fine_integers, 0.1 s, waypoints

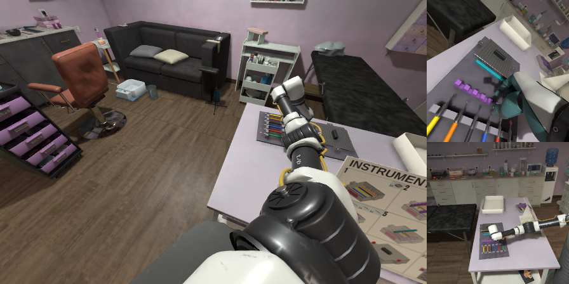R 229 -796 63, 0 0 -100, -87 -50 0, 9, tips 15 30 124, 15 63 126, 6 44 74, -10 40 66, -22 39 60. Base. Head -40 45. Camera 88 -59 553, 49 -45 -75, -64 -77 4
22893,-79567,6341,27149,-15739,-22,853,1518,3011,12446,1518,6341,12576,642,4386,7418,-984,3992,6608,-2156,3902,5967,0,0,0,-6995,7869

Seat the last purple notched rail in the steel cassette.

22893,-79567,3841,27257,-15590,10,698,1522,3304,12447,1559,6044,12577,635,4312,7416,-990,4009,6609,-2111,3905,6019,2,-2,1,-6960,7865
